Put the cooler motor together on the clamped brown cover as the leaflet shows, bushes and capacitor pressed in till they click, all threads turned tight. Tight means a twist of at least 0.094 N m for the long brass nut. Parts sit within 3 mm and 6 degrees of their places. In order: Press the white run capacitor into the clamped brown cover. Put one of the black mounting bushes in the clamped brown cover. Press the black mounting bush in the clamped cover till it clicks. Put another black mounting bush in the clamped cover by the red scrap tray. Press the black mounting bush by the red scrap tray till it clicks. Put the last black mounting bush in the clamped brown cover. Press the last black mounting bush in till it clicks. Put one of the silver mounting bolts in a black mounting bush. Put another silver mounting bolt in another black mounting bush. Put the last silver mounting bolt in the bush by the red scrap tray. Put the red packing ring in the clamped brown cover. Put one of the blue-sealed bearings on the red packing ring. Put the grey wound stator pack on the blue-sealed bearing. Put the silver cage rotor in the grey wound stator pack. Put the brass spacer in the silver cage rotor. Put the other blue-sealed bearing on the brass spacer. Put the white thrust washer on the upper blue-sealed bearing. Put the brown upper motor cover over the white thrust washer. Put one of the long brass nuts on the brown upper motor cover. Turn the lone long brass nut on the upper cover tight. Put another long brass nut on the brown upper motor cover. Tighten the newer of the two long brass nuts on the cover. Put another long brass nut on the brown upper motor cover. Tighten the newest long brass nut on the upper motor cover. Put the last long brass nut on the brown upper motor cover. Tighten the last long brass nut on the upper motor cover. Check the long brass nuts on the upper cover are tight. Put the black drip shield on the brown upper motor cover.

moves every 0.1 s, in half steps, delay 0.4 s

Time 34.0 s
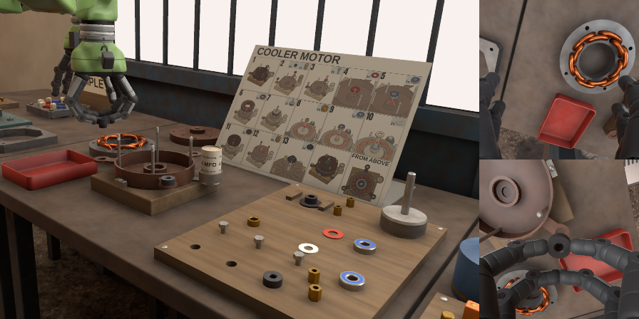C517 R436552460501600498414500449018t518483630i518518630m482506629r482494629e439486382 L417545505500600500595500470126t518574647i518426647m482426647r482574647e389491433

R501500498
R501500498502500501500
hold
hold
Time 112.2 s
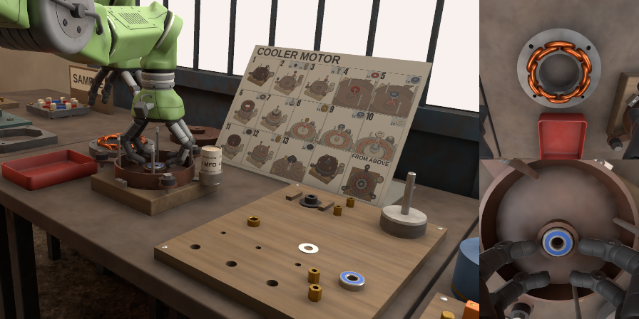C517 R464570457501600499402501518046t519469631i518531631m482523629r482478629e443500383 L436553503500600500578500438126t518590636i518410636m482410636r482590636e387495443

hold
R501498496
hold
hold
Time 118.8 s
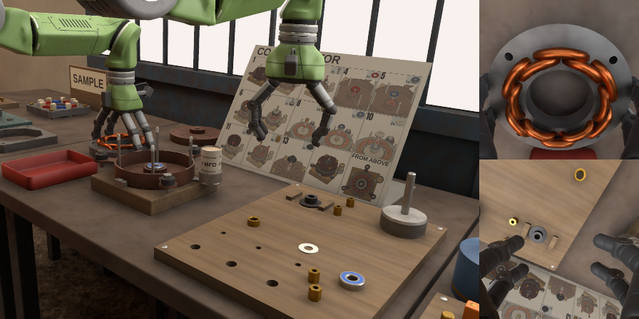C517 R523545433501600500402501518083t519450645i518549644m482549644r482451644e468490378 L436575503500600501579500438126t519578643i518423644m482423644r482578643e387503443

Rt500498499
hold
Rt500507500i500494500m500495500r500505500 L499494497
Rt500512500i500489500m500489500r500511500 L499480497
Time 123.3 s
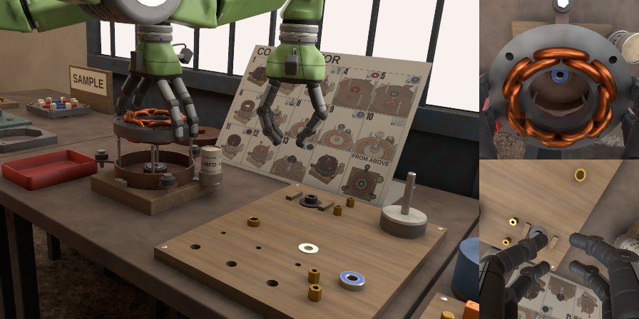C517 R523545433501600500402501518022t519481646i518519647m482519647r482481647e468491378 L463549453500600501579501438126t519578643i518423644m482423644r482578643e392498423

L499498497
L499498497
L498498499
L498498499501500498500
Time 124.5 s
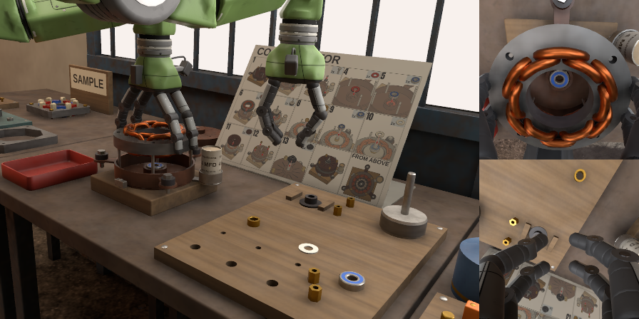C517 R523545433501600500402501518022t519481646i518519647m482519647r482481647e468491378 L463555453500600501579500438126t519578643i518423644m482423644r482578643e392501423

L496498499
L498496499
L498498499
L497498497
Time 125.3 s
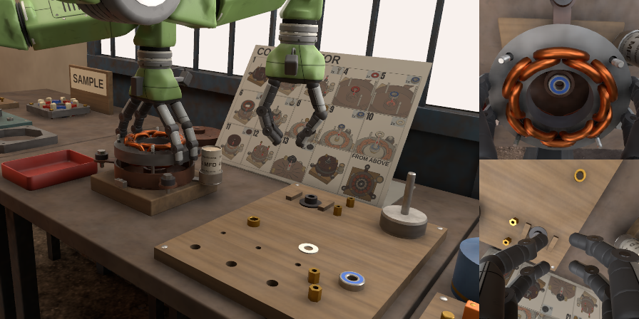C517 R523545433501600500402501518022t519481646i518519647m482519647r482481647e468491378 L463560453500600501579500438126t519578643i518423644m482423644r482578643e391503423

L498498499
L499498497
L499498497
hold
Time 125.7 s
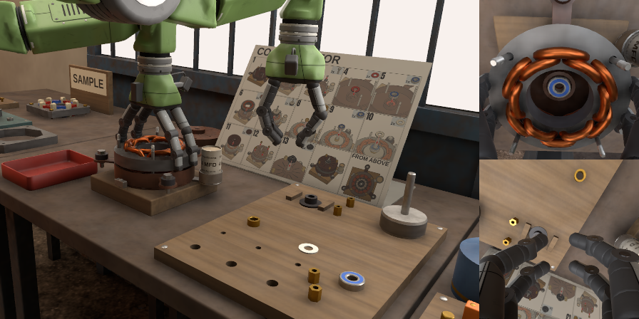C517 R523545433501600500402501518022t519481646i518519647m482519647r482481647e468491378 L463563453500600501579500438126t519578643i518423644m482423644r482578643e391504423

L496488499
hold
hold
hold
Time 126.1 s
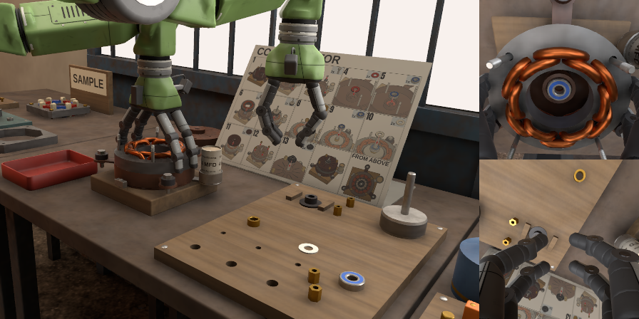C517 R522545433501600500402501518022t519481646i518519647m482519647r482481647e468491378 L464563453501600501579500438126t519578643i518423644m482423644r482578643e391504423

hold
hold
L498498499t500477506i500538508m500538508r500462508
Lt500494502i500511504m500511504r500489504
Lt500501500i500499500m500499500r500501500
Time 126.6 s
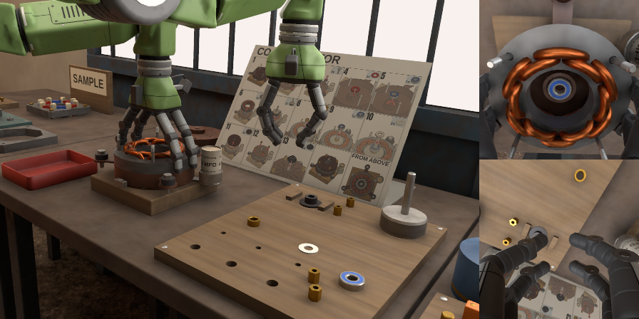C517 R523545433501600500402501518022t519481646i518519647m482519647r482481647e468491378 L463563453500600501579500438126t519578643i518423644m482423644r482578643e391504423

hold
Lt500501500i500499499m500499499r500500499
Lt500501500i500499499m500499499r500501499
Lt500506496i500494496m500494496r500506496
Lt500508494i500490493m500491493r500510493
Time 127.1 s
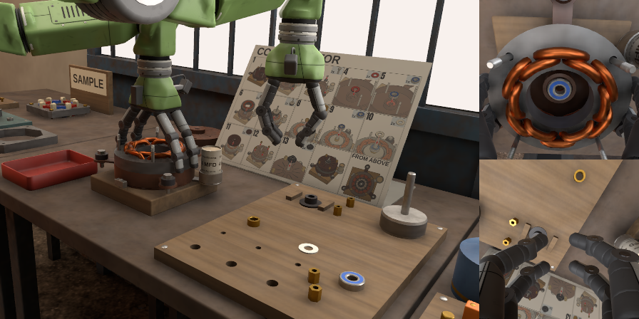C517 R523545433501600500402501518022t519481646i518519647m482519647r482481647e468491378 L464563453501600501579500438126t519581642i518420643m482420643r482581642e391504423

Lt500504497i500493495m500493495r500507495
Li500498499m500497499r500502499
Li500502502m500501502r500498502
Lt500499501m500503503r500497503
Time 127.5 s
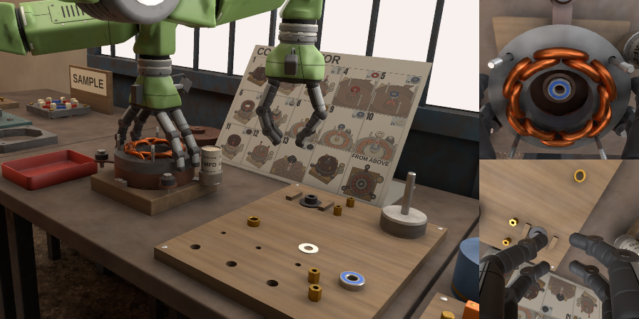C517 R523545433501600500402501518022t519481646i518519647m482519647r482481647e468491378 L464563453501600501579500438126t519585640i518416640m482416640r482585640e391504423

Lm500503502
Li500501501
hold
R501498496 L498494499r500499500
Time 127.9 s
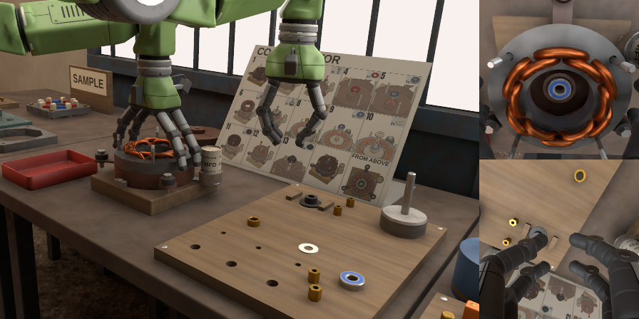C517 R523545433501600500402501518022t519481646i518519647m482519647r482481647e468491378 L463563453501600501579500438126t519587639i518413638m482412638r482588638e391504423

R516496491500496500500 L498474499
R535492485500492500500 L498452499
R559488476500486500500 L496438501
R577488468500482500500 L487438508
R584488466500482500500 L462450531
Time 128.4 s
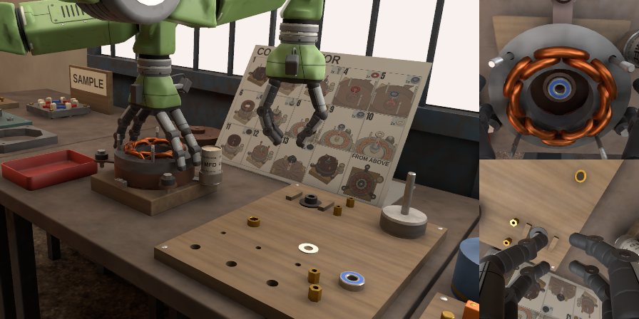C517 R524545432501600500401501516022t519481646i518519647m482519647r482481647e469490378 L463561453501600501579500438126t519587639i518414639m482414639r482586639e391504423

R577488468500482500500 L435466553
R560488474501486498500 L416480570499500502500
R538490482501490498500 L407490578
R516494491 L402496580499500502500
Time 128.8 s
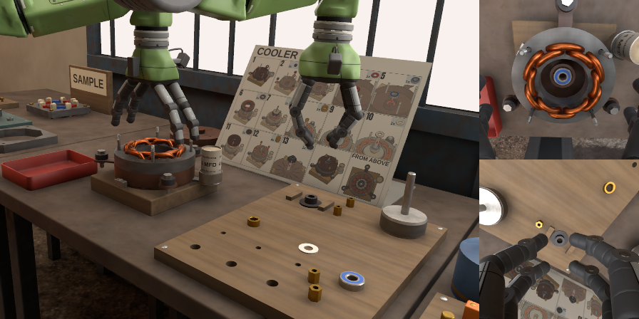C517 R537543427500600500400500506023t519480646i518519647m482519647r482481647e476487379 L462550454501600501579500438126t519587639i518414639m482414639r482586639e391500423

L402496580
L401496582
L404498581
R498498499 L407498578
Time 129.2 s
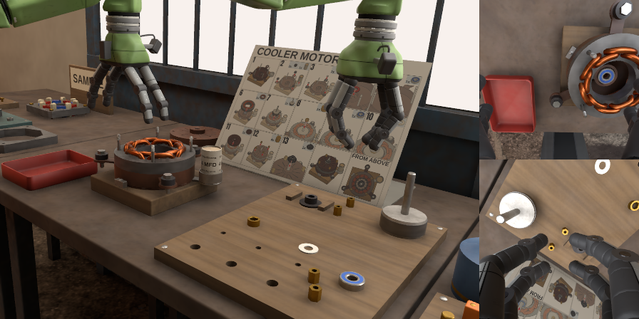C517 R549542422499600500400499497023t519480646i518519647m482519647r482481647e485482378 L444546469501600501579500438126t519587639i518414639m482414639r482586639e382499425

L411498573499500504500
L430498556
L451498538
L474498520
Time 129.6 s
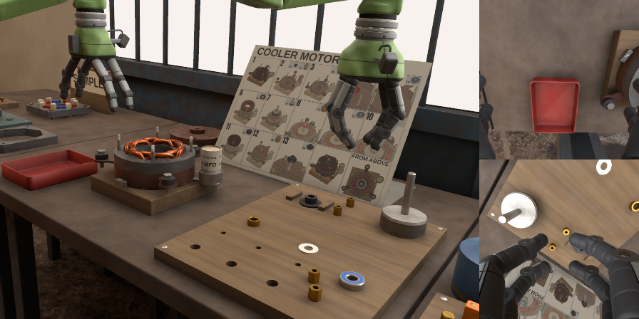C517 R549542422500600500400500497023t519480646i518519647m482519647r482481647e485482378 L424546487501600500579499438126t519587639i518414639m482414639r482586639e375497427

hold
L498498499502500501500
hold
hold
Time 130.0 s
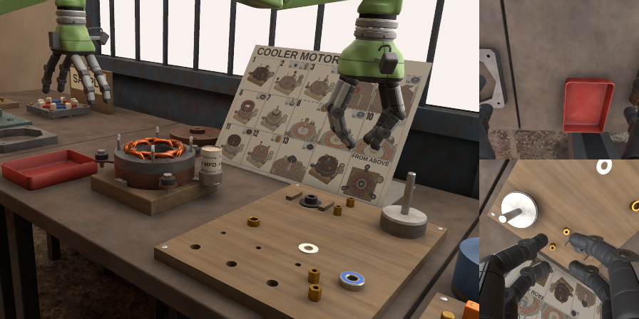C517 R549542422500600500400500497023t519480646i518519647m482519647r482481647e485482378 L411545498500600499579499438126t519587639i518414639m482414639r482586639e373496432

hold
R498498499 L499500497
R500498500 L499502497
hold
hold
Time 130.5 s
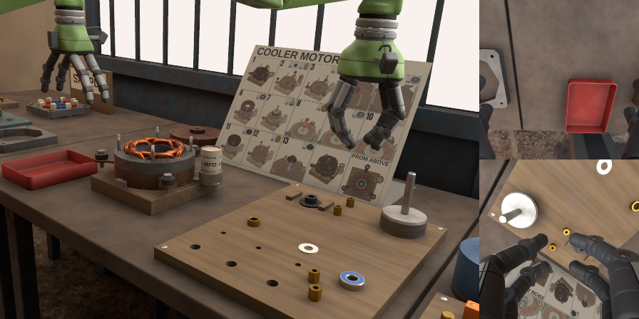C517 R549542422500600500400500497023t519480646i518519647m482519647r482481647e485482378 L411545498500600500579500438126t519587639i518414639m482414639r482586639e373496432

hold
B504502496
B513508487
B525515475
L502504507 B535520466
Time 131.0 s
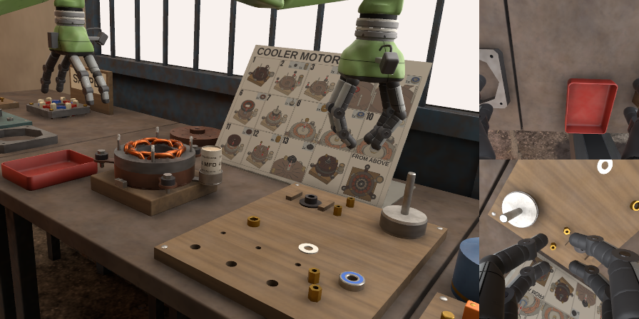C517 R549542422500600500400500497023t519480646i518519647m482519647r482481647e486482379 L411546498500600500579500438126t519587639i518414639m482414639r482586639e373496432

B542523459
B544524457
B542523459
B534519466
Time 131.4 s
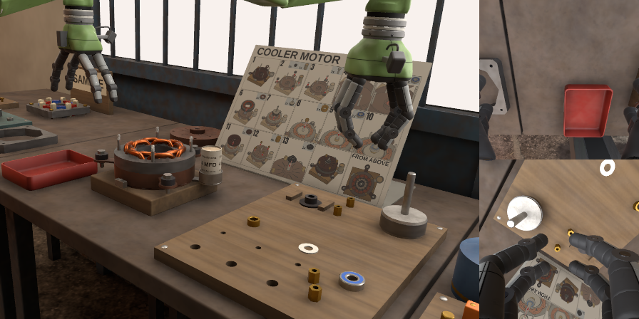C517 R554541420500600500400500502023t519480646i518519647m482519647r482481647e490482382 L420545503500600501575500434126t519587639i518414639m482414639r482586639e380496443

B523514476
B511507488
hold
hold
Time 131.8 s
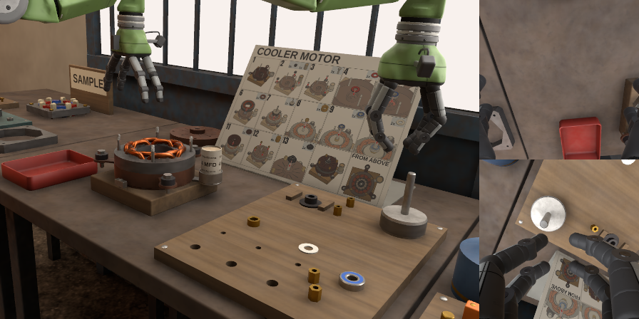C517 R566542421499600499401500513023t519480646i518519647m482519647r482481647e496482387 L441546518500600499568500426126t519587639i518414639m482414639r482586639e393496458

hold
hold
hold
hold
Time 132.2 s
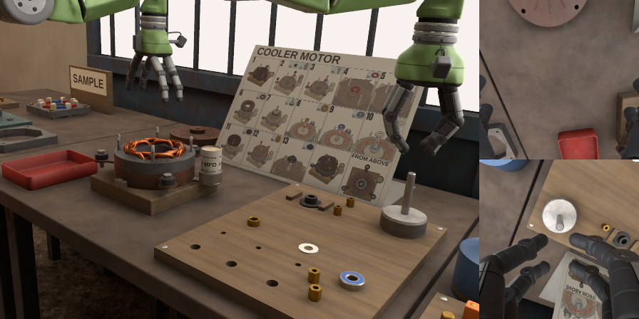C517 R569541419500600500402500518023t519480646i518519647m482519647r482481647e498482389 L449546521500600500564500423126t519587639i518414639m482414639r482586639e398496464

hold
hold
R494514494
R494534492501500498500
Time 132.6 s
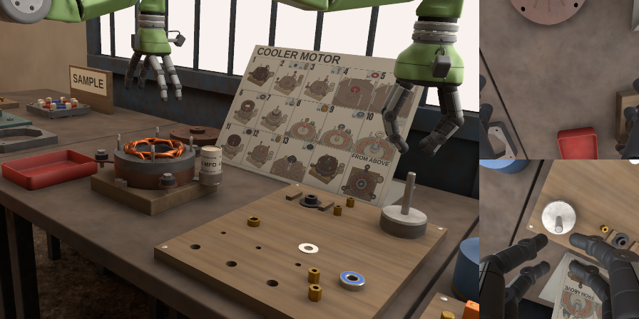C517 R570542419500600500402500517023t519480646i518519647m482519647r482481647e498482389 L450546521500600500564500423126t519587639i518414639m482414639r482586639e399496464

R496544494
R498542499
R498540499
R496532499
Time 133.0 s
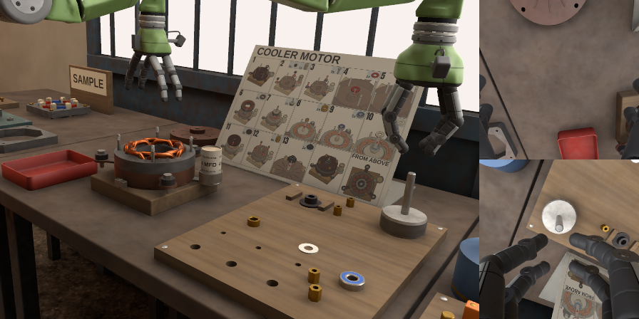C517 R569544418500600500402500517023t519480646i518519647m482519647r482481647e498484389 L449545521500600500564500423126t519587639i518414639m482414639r482586639e399496464

R497518497
hold
R498498499
hold
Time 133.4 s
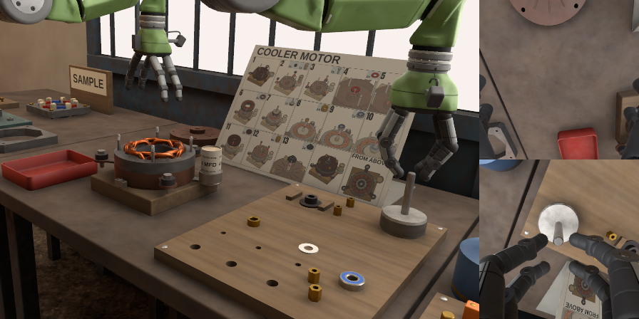C517 R569553418500600500402500517023t519480646i518519647m482519647r482481647e497486389 L450546521500600500564500423126t519587639i518414639m482414639r482586639e399496464

Rt500502500i500497500m500497500r500503500
R499500502t500505500i500495500m500495500r500505500
R499502504i500495500m500495500r500505500
Rt500505500i500494500m500495500r500505500
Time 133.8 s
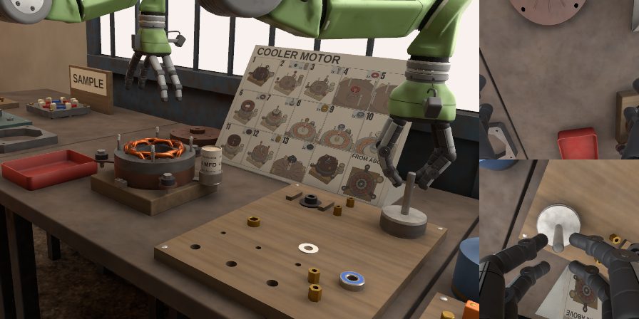C517 R569555418500600500402500517023t519480646i518519647m482519647r482481647e497487388 L449546521500600500564500423126t519587639i518414639m482414639r482586639e399496464

R498498499t500505500i500494500m500495500r500505500
Rt500505500i500494500m500495500r500505500
Rt500499500i500499500m500494500r500505500
Rt500499500i500499499m500494500r500505500
Rm500494500r500506500
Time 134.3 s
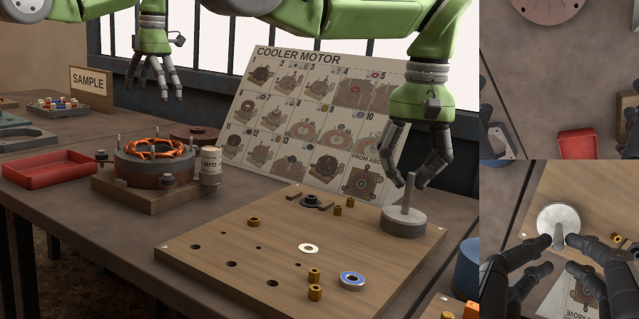C517 R569556419500600500402500517011t519486647i518513647m482513647r482487647e498487389 L449546521500600500564500423126t519587639i518414639m482414639r482586639e399496464

Rt500513495i500481492m500485493r500515493
Rt500524488i500466481m500472481r500529481
Rt500531481i500457469m500462469r500538469
hold
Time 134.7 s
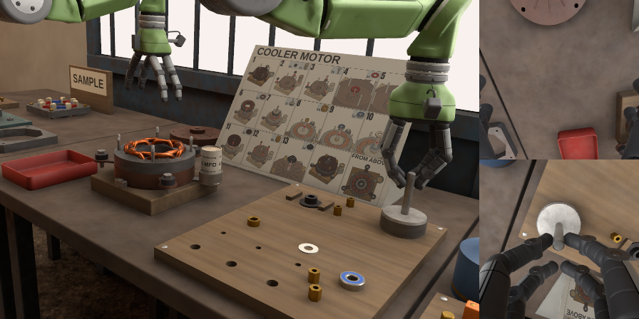C517 R569555419500600500402500517010t519486647i518513647m482507647r482492647e498487389 L449546521500600500564500423126t519587639i518414639m482414639r482586639e399496464

Ri500457469m500463471r500537471
Rt500529482
hold
hold
R497482497
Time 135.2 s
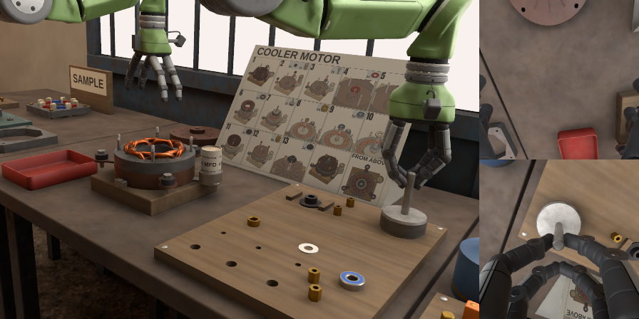C517 R569556419500600500402500517004t518490646i518510646m482505645r482495645e498487389 L449546521500600500564500423126t519587639i518414639m482414639r482586639e399496464

R496466499
R495440502
R483416505
R457414515
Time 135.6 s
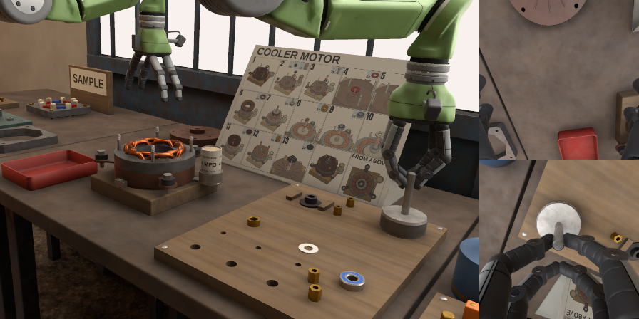C517 R569556419500600500402500517004t518490646i518510646m482505645r482495645e498487389 L449546521500600500564500423126t519587639i518414639m482414639r482586639e398496464

R433426523
R415448530499500502500
R407464535
R403476534
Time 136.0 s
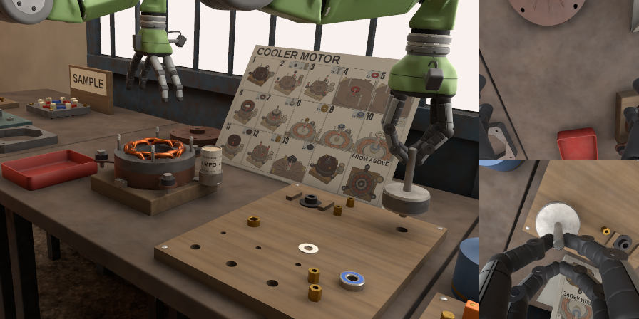C517 R567543419501600500402501518004t518490646i518510647m482505645r482495645e496485388 L450546521500600500564500423126t519587639i518414639m482414639r482586639e398496464

R403480534
R403480534
R403480536
R401482535
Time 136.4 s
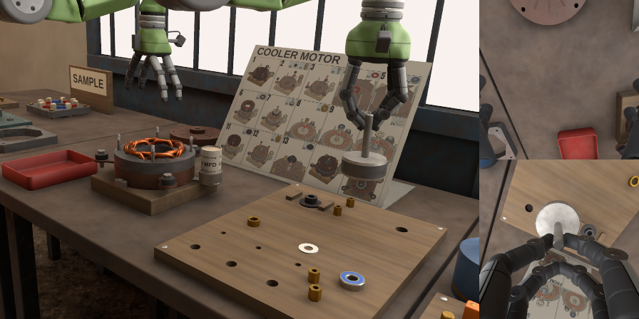C517 R547534427501600501402501518004t518490646i518510647m482505645r482495645e480487388 L449546521500600500564500423126t519587639i518414639m482414639r482586639e399496464

R401482533
R403482534
R403482534e456494497
R401482535e460502499
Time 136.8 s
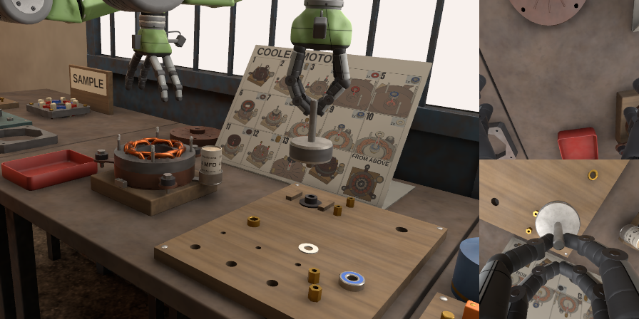C517 R526531434501600501402501518004t518490646i518510647m482505645r482495645e467488387 L449546521500600500564500423126t519587639i518414639m482414639r482586639e399496464

R403480536e464502500
R403480536e468498501
R401482533e471494503
R401482533e473494505
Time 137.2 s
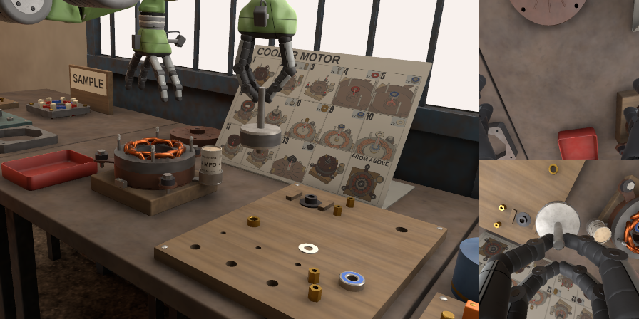C517 R509529441501600501402501518004t518490646i518510647m482505645r482495645e458487386 L449546521500600500564500423126t519587639i518414639m482414639r482586639e399496464

R403482534e476496508
R403486534e476490508
R407494531e478488507
R426514523e484502503
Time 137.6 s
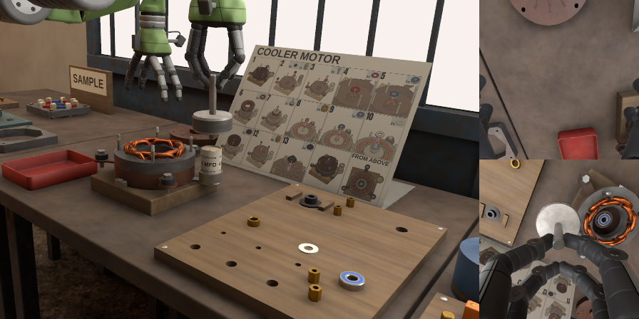C517 R485525449501600501402501518004t518490646i518510647m482505645r482495645e449488385 L449546521500600500564500423126t519587639i518414639m482414639r482586639e399496465

R452538515499502502500
R479550505
R494544500
R499528497
